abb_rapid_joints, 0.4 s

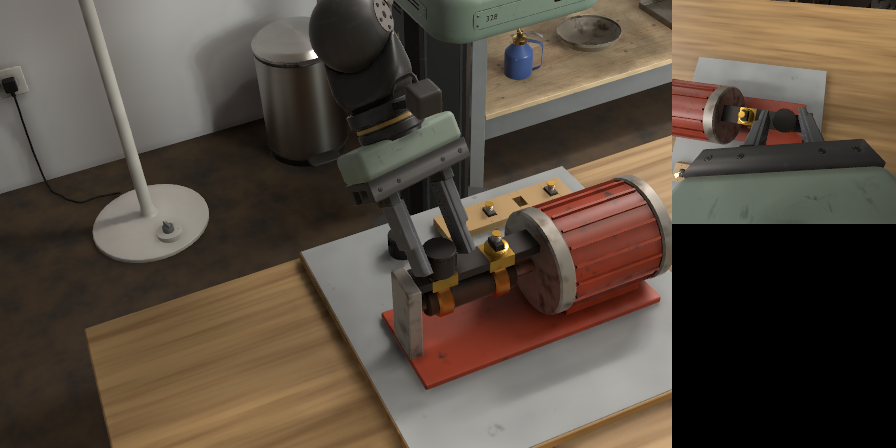R joints 47 61 26 46 6 51 -55, 723 -406 140, 57 12 -81, 22 -98 1, 41. Torso joints 520. Camera 1266 -675 706, -72 22 -65, 36 93 -8
MoveAbsJ [47.5,61.3,25.7,46.2,5.9,51.1,-54.7], vmax, fine, tool0;
g_MoveTo 41.0;
Set_torso [519.7];

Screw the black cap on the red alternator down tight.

MoveAbsJ [47.7,63.5,26.8,42.4,6.0,54.8,-57.1], vmax, fine, tool0;
g_MoveTo 24.3;
